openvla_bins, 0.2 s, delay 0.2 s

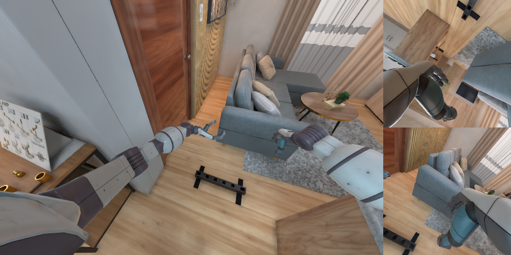R 493 112 748, 0 70 72, 35 -67 65, 76, tips 21 10 153, 30 106 155, 6 106 155. L 201 -1 960, 82 -52 25, -56 -81 16, 76, tips 21 -10 153, 30 -106 155, 6 -106 154. Base. Head 20 46. Camera 1393, 0 -69 -72

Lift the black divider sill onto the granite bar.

121 149 153 128 128 128 164 128 128 128 128 128 128 128 128 128 118 148 125 71 129 92 163 128 128 128 128 128 128 128 128 128 128 128 128 128 128
